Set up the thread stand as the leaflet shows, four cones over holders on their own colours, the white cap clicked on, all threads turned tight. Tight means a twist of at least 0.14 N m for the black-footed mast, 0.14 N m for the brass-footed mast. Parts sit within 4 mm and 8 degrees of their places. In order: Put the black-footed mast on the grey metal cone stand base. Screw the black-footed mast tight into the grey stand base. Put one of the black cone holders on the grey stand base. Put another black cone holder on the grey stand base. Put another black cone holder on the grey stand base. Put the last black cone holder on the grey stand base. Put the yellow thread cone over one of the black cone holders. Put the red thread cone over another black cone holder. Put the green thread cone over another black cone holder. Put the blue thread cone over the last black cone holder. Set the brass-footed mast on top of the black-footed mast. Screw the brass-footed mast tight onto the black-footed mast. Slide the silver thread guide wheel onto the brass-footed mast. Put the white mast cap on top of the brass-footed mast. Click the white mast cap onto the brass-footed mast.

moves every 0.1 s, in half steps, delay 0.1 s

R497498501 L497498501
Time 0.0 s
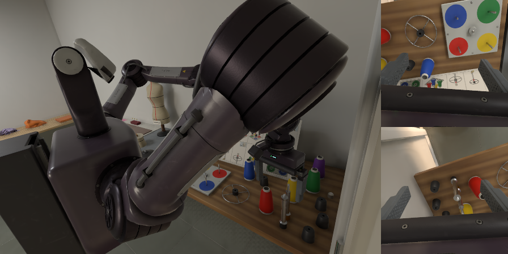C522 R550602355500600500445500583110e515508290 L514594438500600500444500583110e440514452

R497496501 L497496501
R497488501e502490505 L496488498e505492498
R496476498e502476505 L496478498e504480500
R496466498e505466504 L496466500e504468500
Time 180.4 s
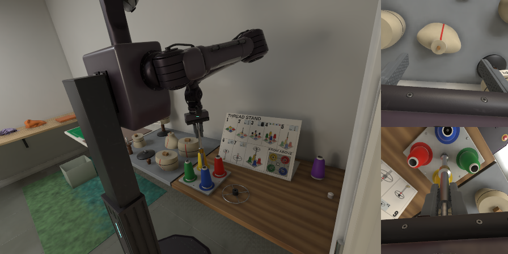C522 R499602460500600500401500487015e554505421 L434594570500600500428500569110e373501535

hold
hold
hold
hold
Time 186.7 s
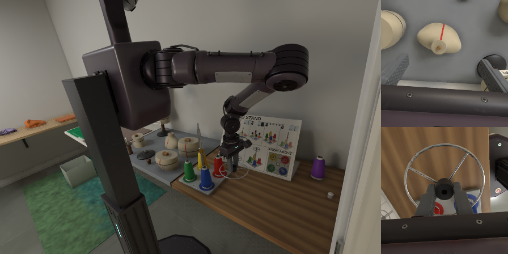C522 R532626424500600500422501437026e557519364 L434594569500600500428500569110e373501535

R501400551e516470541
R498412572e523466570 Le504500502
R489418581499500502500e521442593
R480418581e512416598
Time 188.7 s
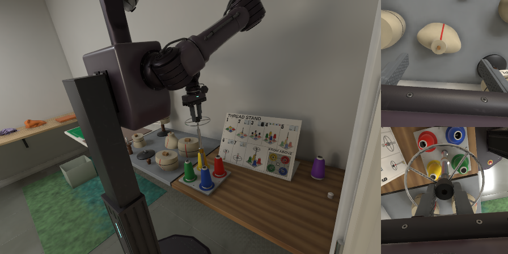C522 R499579461500600500423500437026e549479415 L434594570500600500428500569110e373501535

R499504497
R499508497
R499510497502500501500
R499510497
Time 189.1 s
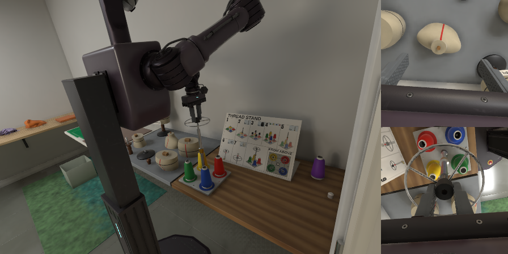C522 R499580461500600500423500437026e549479416 L434594570500600500428500569110e373501535

R500510496
R500508496
hold
R499502497
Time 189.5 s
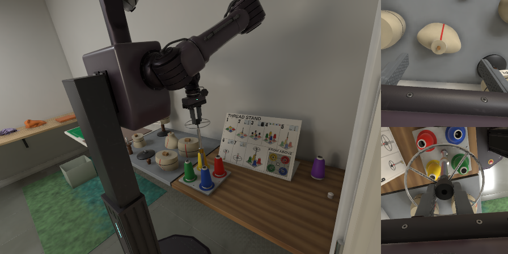C522 R498582461500600500423500437026e549481417 L434594570500600500428500569110e373501535

hold
hold
R500516496
R500532496
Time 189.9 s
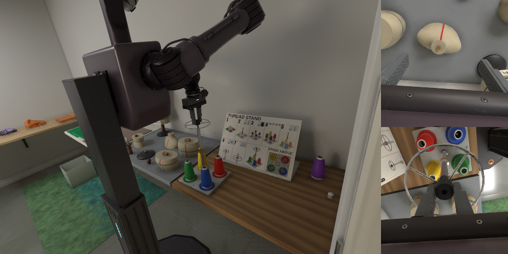C522 R498583461500600500423500437026e549482418 L434594570500600500428500569110e373501535

R499532497
R499524497500500500511
R499512497
hold
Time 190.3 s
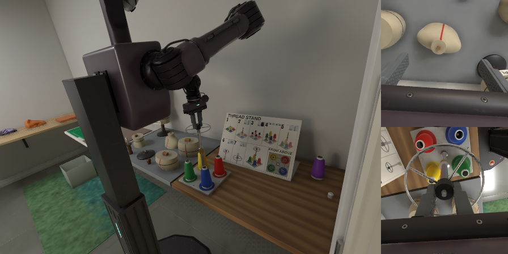C522 R499589461500600500423500437026e550485420 L434594570500600500428500569110e373501535

hold
hold
hold
R502500496
hold
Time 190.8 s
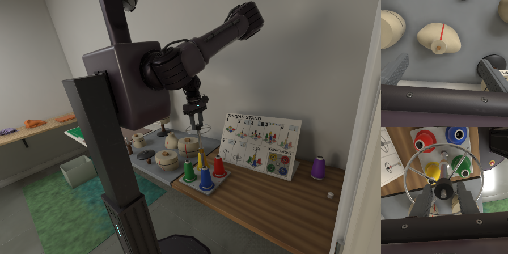C522 R498589461500600500423500437037e550485420 L434594570500600500428500569110e373501535

hold
hold
R499470497e495478491
R502442496
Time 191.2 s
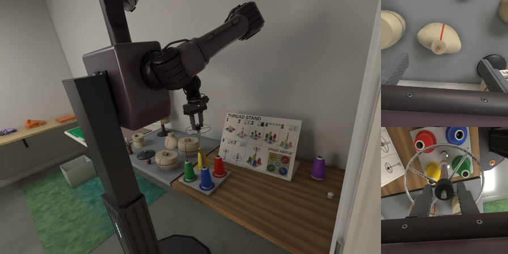C522 R499589460500600500423500437037e550485420 L434594570500600500428500569110e373501535

R518444489502508501500
R541460477502516501500
R572482463502526501500
R597504452503536503500
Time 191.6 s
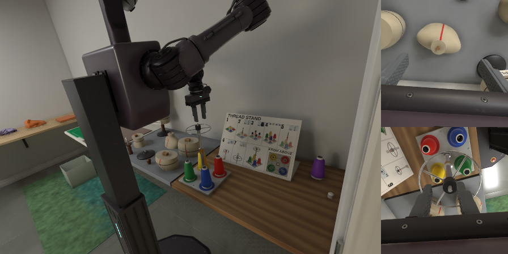C522 R505578458500600501418501443037e551480410 L434594570500600500428500569110e373501535

R609524447505544503500e527538376
R608538449505550503500e516546384
R602550451506554501500e509554396
R599558453507556499500e502560406
